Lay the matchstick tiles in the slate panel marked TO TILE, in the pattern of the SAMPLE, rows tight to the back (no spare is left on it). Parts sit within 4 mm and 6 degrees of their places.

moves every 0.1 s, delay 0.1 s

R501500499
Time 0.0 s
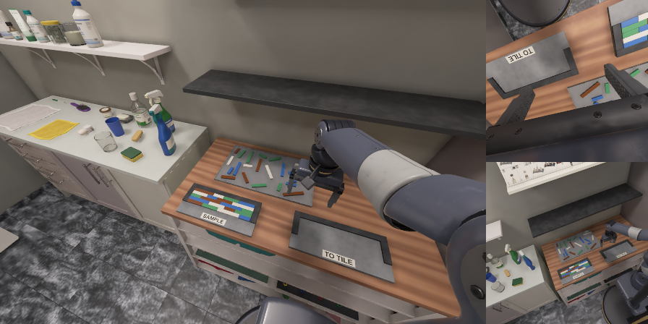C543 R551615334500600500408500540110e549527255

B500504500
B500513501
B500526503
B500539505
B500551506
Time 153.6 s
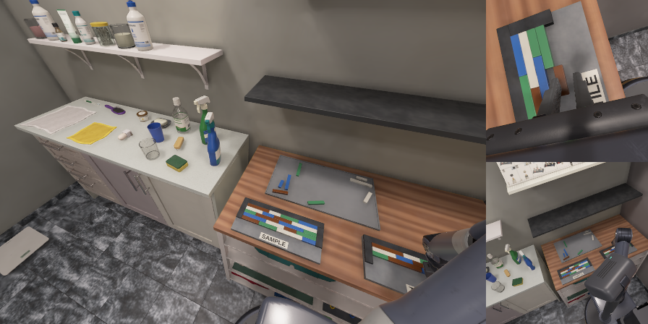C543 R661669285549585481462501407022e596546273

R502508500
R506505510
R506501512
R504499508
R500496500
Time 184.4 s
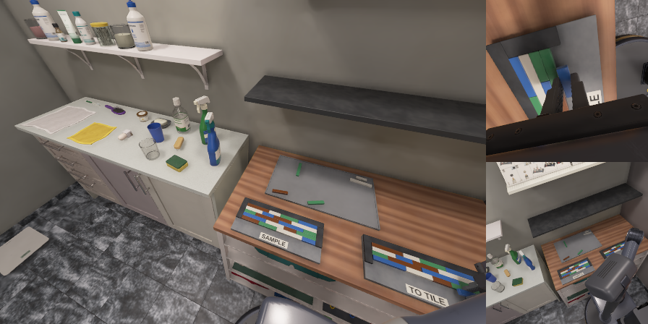C543 R675668282500600501465501406015e613556262

hold
hold
hold
hold
R498499501
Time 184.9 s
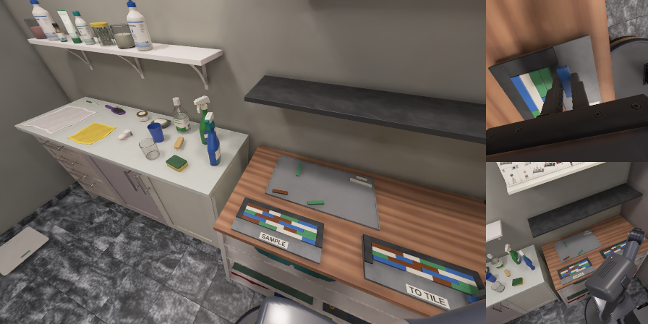C543 R678669279501600501463501407015e614557261

hold
hold
hold
R498505500
R498511500500500501500
R500511500
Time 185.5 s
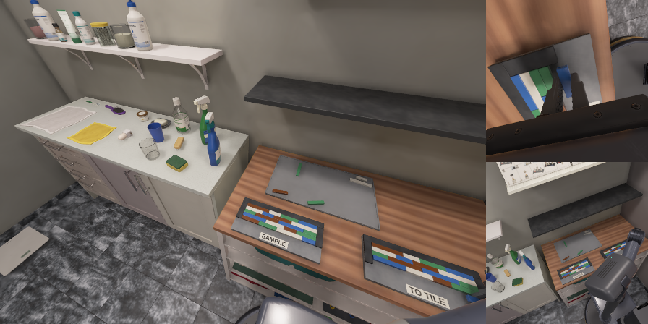C543 R678670279501600501463501407015e614558261

R501508500
R501504500
R502500499
hold
hold
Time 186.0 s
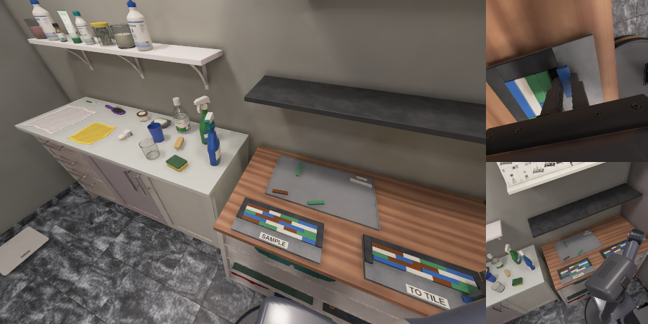C543 R678673279499600500463500407015e617560261

R500500500
hold
R500500500501500500510
R500500500501500500504
hold
hold
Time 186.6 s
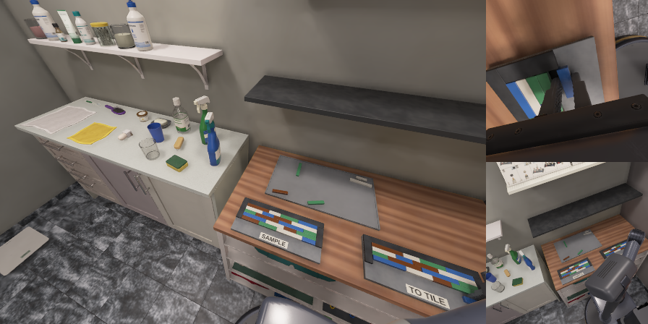C543 R678674279499600501462501407019e617560261

hold
R498493499
R497488497
R492491486
R488498476
R491504481
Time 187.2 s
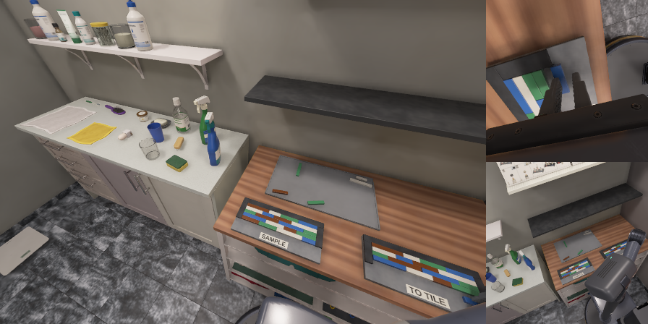C543 R676671275499600501462501407019e615558259

R497508495
R502507506
R506502512
R505500510
R502498504
